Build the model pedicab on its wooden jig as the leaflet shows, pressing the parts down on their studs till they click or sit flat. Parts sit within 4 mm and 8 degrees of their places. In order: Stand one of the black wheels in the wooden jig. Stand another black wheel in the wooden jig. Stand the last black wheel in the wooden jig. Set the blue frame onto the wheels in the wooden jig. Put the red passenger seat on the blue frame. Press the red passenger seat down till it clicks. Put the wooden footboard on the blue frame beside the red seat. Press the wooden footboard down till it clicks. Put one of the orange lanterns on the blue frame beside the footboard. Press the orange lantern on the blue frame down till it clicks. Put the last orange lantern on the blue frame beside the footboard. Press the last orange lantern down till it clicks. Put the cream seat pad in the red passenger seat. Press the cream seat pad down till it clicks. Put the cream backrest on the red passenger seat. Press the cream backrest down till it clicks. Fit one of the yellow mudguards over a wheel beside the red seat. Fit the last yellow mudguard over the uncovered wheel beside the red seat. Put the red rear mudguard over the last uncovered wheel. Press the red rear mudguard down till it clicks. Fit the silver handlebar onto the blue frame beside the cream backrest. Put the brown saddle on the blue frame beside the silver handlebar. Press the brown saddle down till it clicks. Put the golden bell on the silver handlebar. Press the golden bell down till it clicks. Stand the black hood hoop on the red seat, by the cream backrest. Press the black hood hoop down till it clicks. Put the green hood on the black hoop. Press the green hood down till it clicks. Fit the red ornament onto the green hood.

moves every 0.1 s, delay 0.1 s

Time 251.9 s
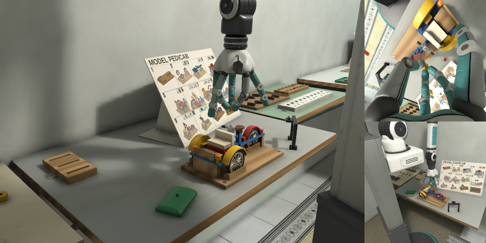C518 R533557455500600501449499586011t500487646i590471644m508511646r492511646l406469643e529392460

R501515491
R502513498
R501506500
R501501500
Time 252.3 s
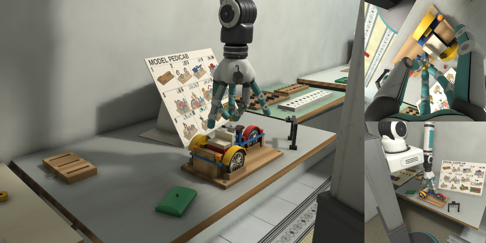C518 R532562450500600501449499586011t500487646i590470644m508511646r492511646l406469643e523399459

hold
hold
R502501501498500503500
R503502501497500506500
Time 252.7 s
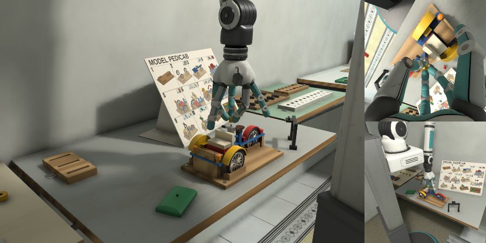C518 R532562450499600501449499586011t500487646i590470644m508511646r492511646l406469643e523399460

R503503501498500505500
R501504500
R500505499
R501504499
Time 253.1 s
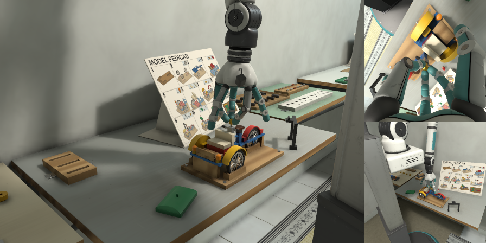C518 R532564450494600498449498586011t500487646i590470644m508511646r492511646l406469643e526401464

R501502500
hold
hold
hold
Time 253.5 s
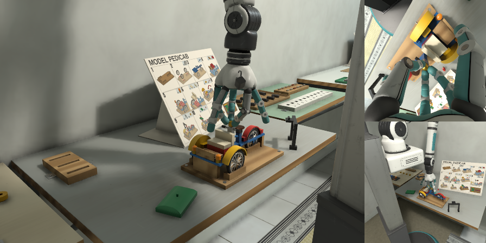C518 R532565450494600498449498586010t500487646i590470644m508511646r492511646l406469643e526402464

R502500498
R503500497
R503500498
hold
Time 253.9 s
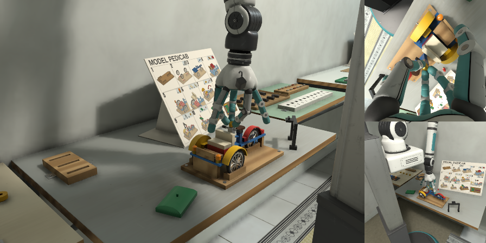C518 R532566449494600498449498586010t500487646i590470644m508511646r492511646l406469643e526403464

hold
Rt500505498i500500501m497496498r503496498
Rt500502499i500500501m499499499r501499499
Rt500499500i499500500m500501500r500501500
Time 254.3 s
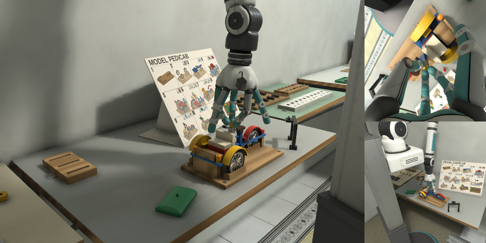C518 R533566449494600498449498586010t500487646i590470645m508511646r492511646l406469643e526403464

Ri499500500
Rt500499500m501501500r499501500
Rt500499500m501501500
Rt500498500i502500499m501502500r499502500l499500499
Rr499501500
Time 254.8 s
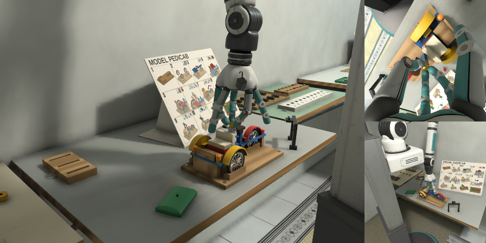C518 R533566449494600498449498586014t500486646i589470645m509512646r491512646l406469643e526403464

Rt500498500i508498496r499501500l494498496
Rt500498500i513496493m501501500r499501500l488496492
Ri513496492l487496491
R502496499i513496491m501501501l489496491
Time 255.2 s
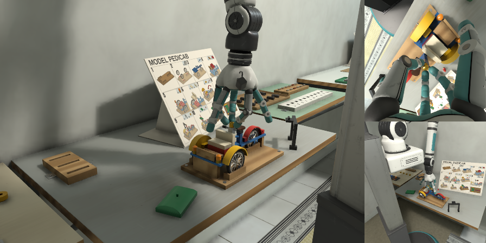C518 R533566449494600498449498586018t500483646i599468640m510514646r490514646l398467638e526403464

R502493499t500499501i511497491r499501501l492497493
R501490499i508497493
R501490499i505498496
R501493500
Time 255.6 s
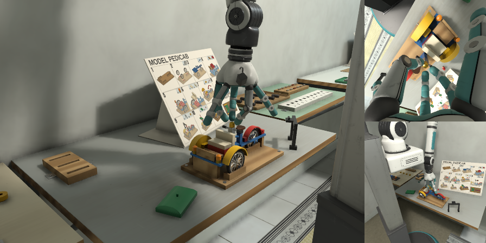C518 R533563449494600498449498586021t500482647i611464631m511515647r489515647l389464630e526400463

Rl499500499
hold
hold
R501500500501500497500t500504500m497497500r502497500
R500499499501500494500t500506500m497495500r503495500
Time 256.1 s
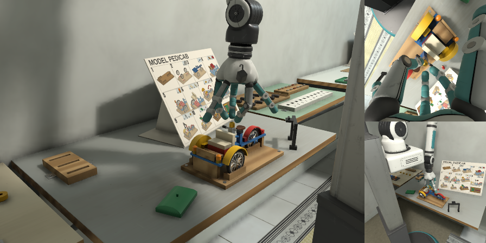C518 R533562449494600498449498586021t500482647i613463629m511515647r489515647l388464629e527399463

R499499498500500495500t500506500m496495500r503495500
Rt500506499m496495499r504495499
Rt500506499m496495499r504495499
R502499500t500506500m496495500r504495500
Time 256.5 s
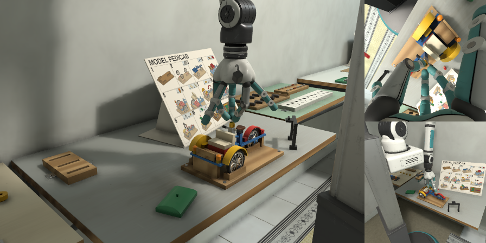C518 R532562449500600499449501586009t500488647i613463629m507510647r492510647l387464629e524398460

Rm496495501r504495500
Rt500504500m495495501r505494501
R501502499t500511494i499500501m492490493r508491493l502500502
R501505500t500524482i497501503m483479483r516480482l506502505
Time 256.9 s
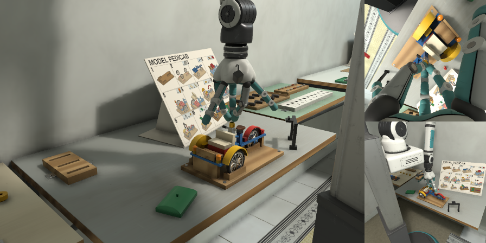C518 R532562449500600499449501586001t500493647i613463629m506506650r493506649l387464629e524398460

R501508500t500528477i494502506m479475479r520477478
R501510500t500522484i493503506m483480485r516482485l506502505
R501514499t500523483i493502506m482478483r517480483l506502505
R502517499t500533469i494502505m474469469r524471470l506502505
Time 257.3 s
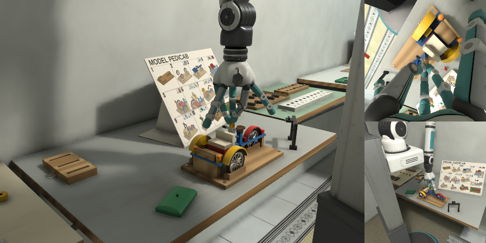C518 R532563449500600499449501586000t500497645i607465634m506504650r494505648l393465634e523400461

Rt500535466i494502505m473467466r525469467l506502504
R501518500t500534468m474468467r525470468l506502504
Rl506502504
Rt500534467m474468466r525469467l507502504
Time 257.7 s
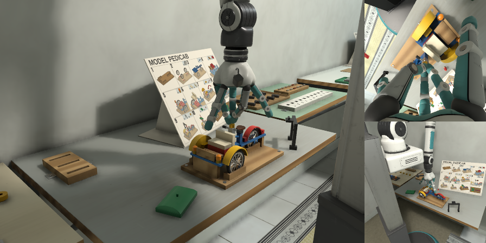C518 R532564449500600499449500586000t500497645i601467640m506504650r494505649l400468640e523400461

R501516499l505502503
R501506499t500522479i503499497m483480481r517480479l498499499
R502496500t500494497i506498495m498501493r501503495l488496492
R502488499t500477502i512496490m511520498r490519500l484495488
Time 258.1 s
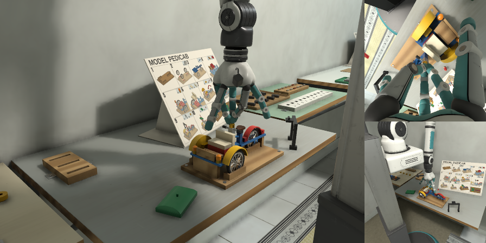C518 R532563449500600499449500586000t500497645i600468640m506503650r494504648l405469643e523400460

R502482499t500474503m512522500r488520502l487496489
R502477499t500478503i508498493m512520500r489518501l491497492
R503475500500502500500t500489501m507510500
R510476505500513500500
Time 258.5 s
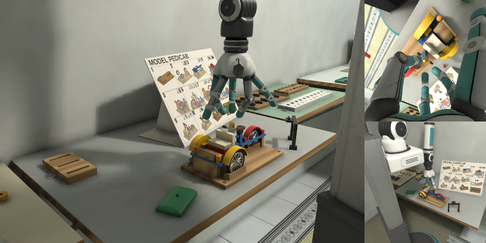C518 R532557449500600499449501586038t500472646i611464631m516522647r484521648l390464631e526393458

R517479512500526500500
R525486517500533500500
R529495518500534500500
R530501519501534499500
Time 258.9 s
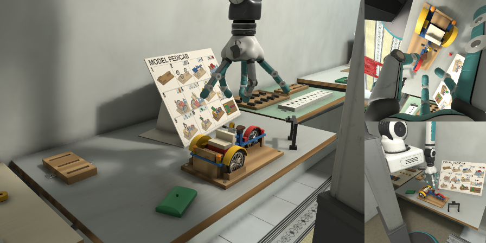C518 R539548454500600499479501598048t500468647i613464629m518526647r481525646l388463629e537384459

R529503520501534499500
R529504519500534500500
R530505518500534500500
R530506518500534499500
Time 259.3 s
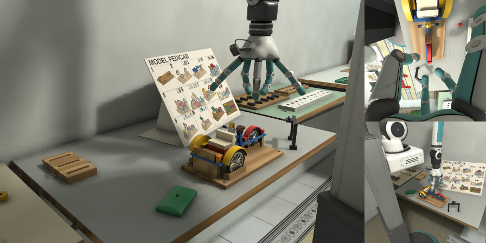C518 R551549463500600499531501595048t500468647i613464629m519526647r481525646l388463629e550385467

R530507519501534499500
R529507519501534500500
R529507519500534500500
R529507519500534500500
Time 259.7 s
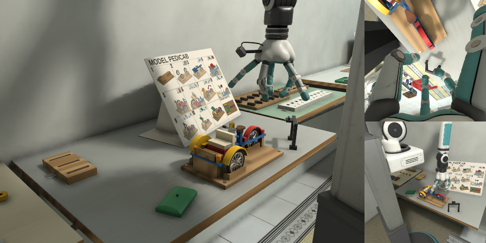C518 R564552471500600500574501567048t500468647i613464629m519526647r481525646l388463629e564388473

R529508518500534499500
R528510518501533499500
R526512518501533500500
R524516515500533500500
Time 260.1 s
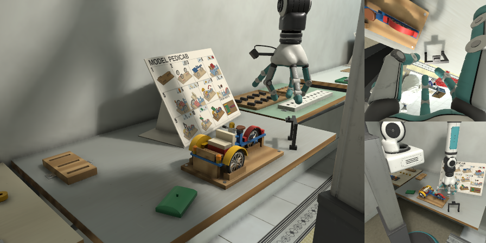C518 R577556479500600500597500522048t500468647i613464629m519526647r481525646l388463629e577392477

R521519513500531500500
R513520508501522500500
R505518502501512500500
R500511499500505500500
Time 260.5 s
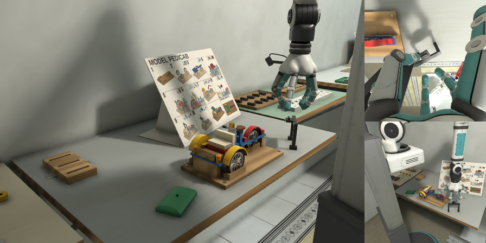C518 R585564485500600500598500479048t500468647i613464629m519526647r481525646l388463629e585400481

hold
hold
hold
hold
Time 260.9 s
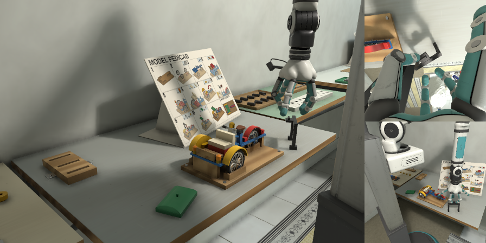C518 R585567485500600499597500474048t500468647i613464629m519526647r481525646l388463629e585403482

hold
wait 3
R499507499
R499515500501500500500
R500517500
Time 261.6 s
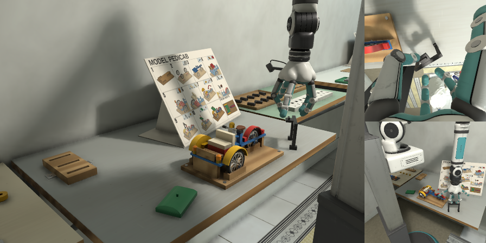C518 R585569485500600500597500474048t500468647i613464629m519526647r481525646l388463629e585404482

R500514500
R500510499
R500507499
hold
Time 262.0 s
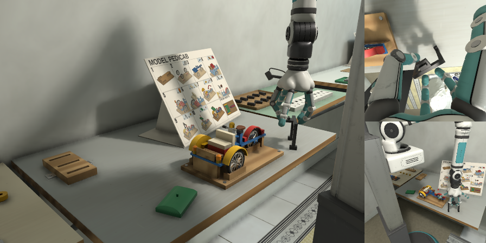C518 R585575485500600500597500474048t500468647i613464629m519526647r481525646l388463629e585410485

R501500499
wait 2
Rt500502500m499498500r501499500
Rt500505500m497495500r503496500
Rt500505500
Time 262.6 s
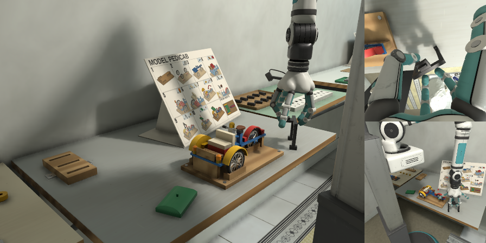C518 R585576485500600500597500474046t500469647i613464629m518525647r482525646l388463629e585411485

Rt500505500m496495500r503496500
Rt500505500m497496500r503496500
Rt500501500m499499500r500499500
Rt500504498i498500502m498497498r502498499l501500501
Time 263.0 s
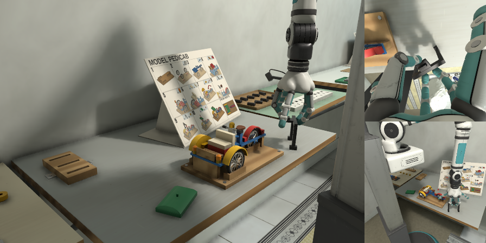C518 R585576485500600500597500474035t500474647i613464629m515520647r485521647l388463629e585411485

Rt500507496i496501504m496494496r503496497l504501504
Rt500509496i494502505m495493496r504494497l506502505
Ri494502505l506502505
Ri494502505l506502505
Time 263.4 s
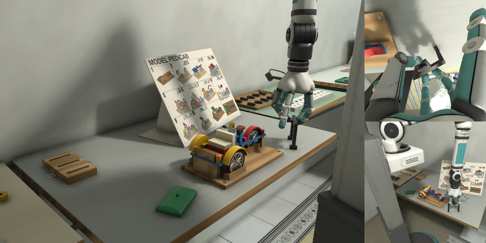C518 R585576485500600500597500474032t500476646i608465633m514519646r486520646l392465633e585411485

Ri494502505l506502505
Ri494502504l506502504
R500497499i494502504l506502504
R499487498500498500500i493502504l506502504
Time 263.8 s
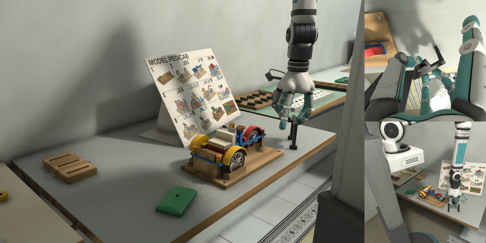C518 R585576485500600500597500474032t500476646i601467639m514519646r486520646l399467639e585411485

R497475497500495500500i493502504m497493497l507502504
R489468491500491500500i493502504l507502504
R479466484500487500500i493502504l505502503
R472468479500484500500l505502502
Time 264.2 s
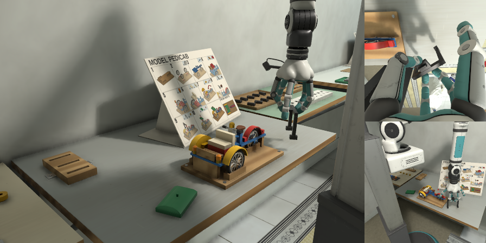C518 R582565483500600500599500484032t500476646i594470643m514519646r486520646l406469643e583402482

R468471476500483500500
R465475474499482500500
R464477473499482500500
R464479473500483500500
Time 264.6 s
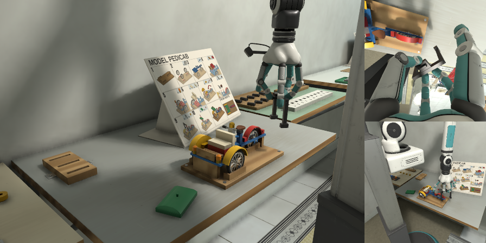C518 R567553473500600500599500511032t500476646i590471645m514519646r486520646l411471645e569390475

R464482472500483500500
R463485472500483501500
R462488472499483501500
R461491471499483500500
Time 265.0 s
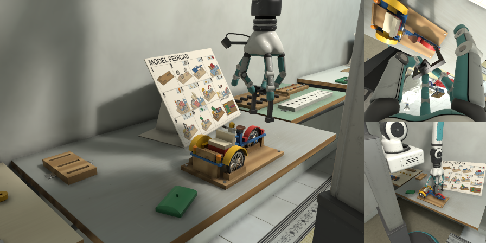C518 R550546461501600500593499536032t500476646i590471645m514519646r486520646l411471645e551382465

R461494471500483500500
R462499471500483501500
R464505473499484501500
R473513480499486501500
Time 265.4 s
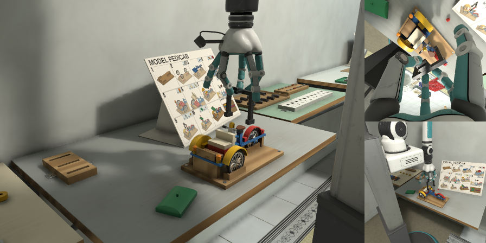C518 R533544448501600500581499559032t500476646i590471645m514519646r486520646l411471645e533379452

R483519487499489501500
R492520494500494501500
R498518498500497501500
R501510500
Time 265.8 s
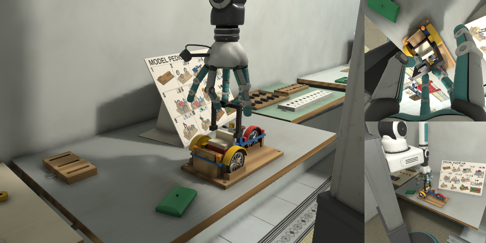C518 R526552443501600500572500569032t500476646i590471645m514519646r486520646l411471645e521387448

R502503500500500500500
Rr502494497
hold
hold
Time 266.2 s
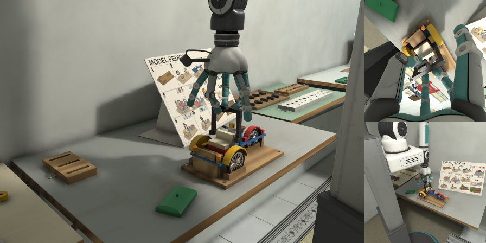C518 R526554443501600500572500570032t500476646i590471645m514519646r486519646l411471645e519390449

hold
hold
R502499500
hold
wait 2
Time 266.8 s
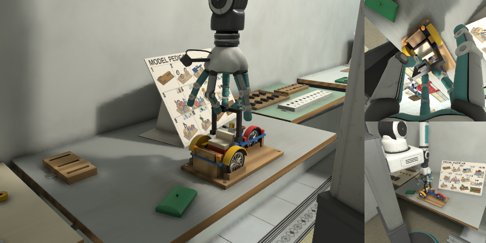C518 R526554443501600500572500570032t500476646i590471645m514519646r486519645l411471645e520390449

R502502500500501502500
R503506501500501503500
R503509500t500509496m498493497r502495498
R502509499
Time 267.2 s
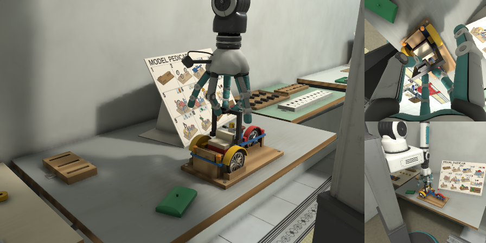C518 R526556444498600500572501569032t500476646i590471645m514519646r486519645l411471645e520391451

R501508499
R501506500
hold
hold
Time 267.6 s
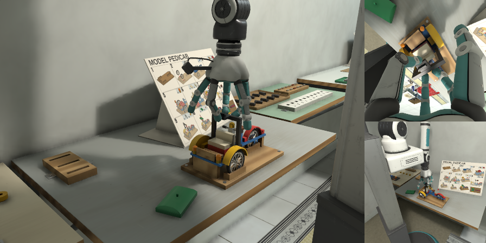C518 R526559444498600500572501569032t500476646i590471645m514519646r486519646l411471645e518396453

hold
R501501499
R501503499500501500500
R501504499
R502504499
